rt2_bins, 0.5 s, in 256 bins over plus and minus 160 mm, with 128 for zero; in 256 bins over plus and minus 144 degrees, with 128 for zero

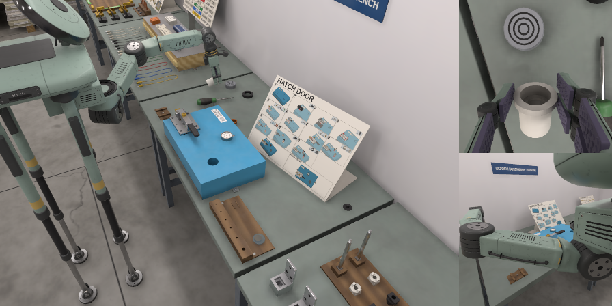R 838 236 76, 16 -2 -99, -24 -97 -2, 50. Base. Camera 138 -1297 1042, 34 66 -67, 89 -45 0

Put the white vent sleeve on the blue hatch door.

0 84 131 130 120 99 136 166 128 128 128
